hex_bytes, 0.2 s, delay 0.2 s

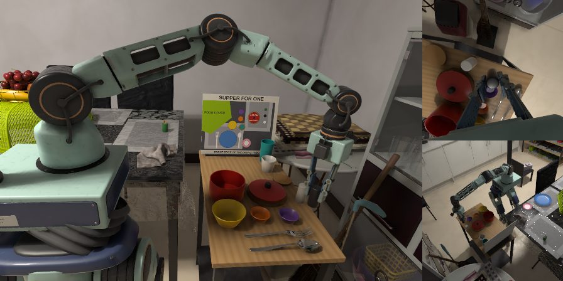R 341 414 599, -1 100 0, 63 0 -77, 30. Base. Camera 1248, 2 41 91, 100 -6 0

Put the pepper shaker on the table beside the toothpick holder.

7EF7BA6C3800800800DDF800800800
